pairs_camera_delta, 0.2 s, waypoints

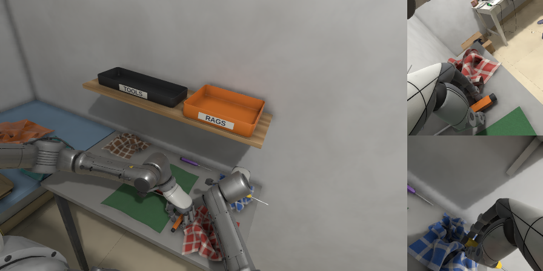R 119 203 896, -2 65 76, 40 -69 60, 12, tips 16 34 134, 25 63 136, 6 62 135, -11 60 132. L -93 311 829, -13 81 57, -90 -33 27, 20, tips 16 -33 134, 25 -68 136, 6 -69 135, -12 -69 132. Base. Camera 752, 13 -81 -57

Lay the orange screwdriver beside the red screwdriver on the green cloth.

R: position x=+0 y=+0 z=+0 rotation rx=-0.5 ry=-0.1 rz=+0.1 grip=-12 thumb thumb_x=+2 thumb_y=+23 thumb_z=-8 index index_x=-2 index_y=-13 index_z=-5 middle middle_x=+0 middle_y=-6 middle_z=-3 ring ring_x=+0 ring_y=-4 ring_z=-2 | L: position x=+0 y=-1 z=+0 grip=-19 thumb thumb_x=+1 thumb_y=-6 thumb_z=-1 index index_x=+0 index_y=+6 index_z=+0 middle middle_x=+0 middle_y=+5 middle_z=+0 ring ring_x=+0 ring_y=+9 ring_z=+0 | base forward=+0 left=+0 turn_left=+0.0
